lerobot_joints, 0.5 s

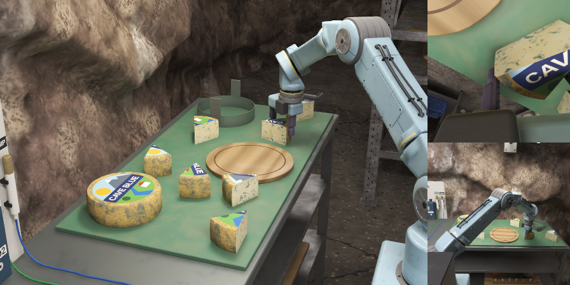R joints 51 53 4 68 -23 70 -119, 488 -482 54, 0 1 -100, 81 -59 -1, 71. Torso joints 517. Camera 100 1099 733, 33 -85 -40, -93 -36 -1
{"j1.pos": 50.5, "j2.pos": 53.4, "j3.pos": 4.3, "j4.pos": 67.5, "j5.pos": -23.2, "j6.pos": 70.0, "j7.pos": -119.2, "grip.pos": 98, "t1.pos": 516.8}

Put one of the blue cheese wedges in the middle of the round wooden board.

{"j1.pos": 50.5, "j2.pos": 53.5, "j3.pos": 4.3, "j4.pos": 67.4, "j5.pos": -23.2, "j6.pos": 70.1, "j7.pos": -119.2, "grip.pos": 83, "t1.pos": 516.8}
